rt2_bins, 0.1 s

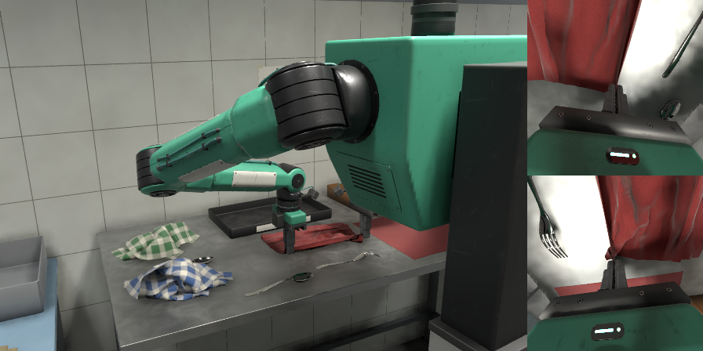R 443 -220 28, -1 0 -100, 100 -9 -1, 2. L 469 34 30, 1 -1 -100, -100 5 -1, 2. Base. Camera -508 642 567, 85 -46 -27, -48 -87 -3

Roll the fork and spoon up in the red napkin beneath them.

0 129 128 131 128 128 128 247 128 131 131 128 128 128 246 128 128 128
